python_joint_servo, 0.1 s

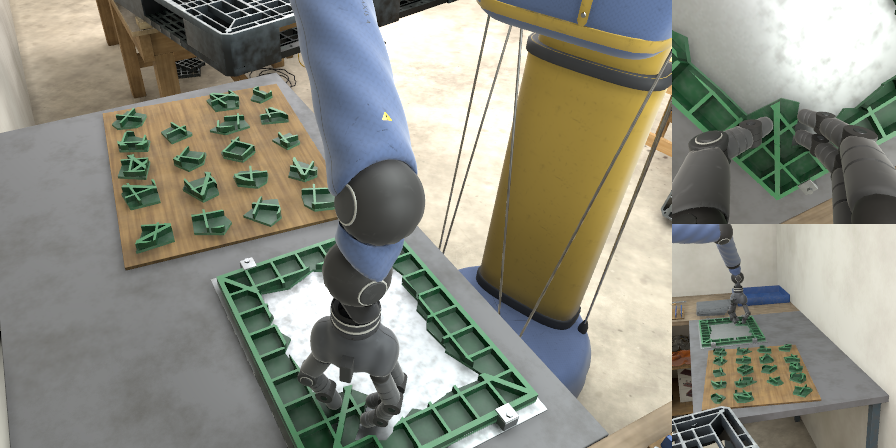R joints 88 -4 -124 61 -60 14 41, 864 132 31, -1 -1 -100, -48 88 -1, 30, tips 0 -26 176, 15 27 178, -15 26 178. Torso joints 874. Base. Camera 1216 430 754, -55 -52 -65, -68 73 0
arm.servo_j([1.542, -0.071, -2.161, 1.063, -1.048, 0.246, 0.708])
arm.gripper.move(0.030)
arm.move_thumb(0.000, -0.026, 0.176)
arm.move_index(0.015, 0.027, 0.178)
arm.move_middle(-0.015, 0.026, 0.178)
torso.move(0.874)
base.move(0.000, 0.000, 0.000)

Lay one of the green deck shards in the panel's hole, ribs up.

arm.gripper.move(0.038)
arm.move_thumb(0.000, -0.031, 0.176)
arm.move_index(0.015, 0.030, 0.178)
arm.move_middle(-0.015, 0.029, 0.178)
